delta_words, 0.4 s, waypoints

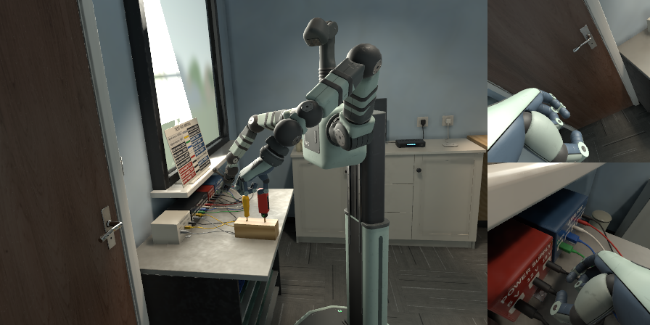R -195 672 1933, -57 82 -5, 23 22 95, 8, tips 15 25 91, 15 53 92, 6 37 63, -9 34 56. L -3 333 917, -1 99 17, 100 0 8, 13, tips 14 -21 91, 14 -58 92, 6 -37 62, -8 -34 56. Base. Camera 739, -2 25 97, 100 8 0

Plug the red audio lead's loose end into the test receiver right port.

R near 1 ccw 1 close 1t500500500i500500500m500500500r500500500 L right 0 open 1t500500500i500500500m500501499r499500501 B500500500
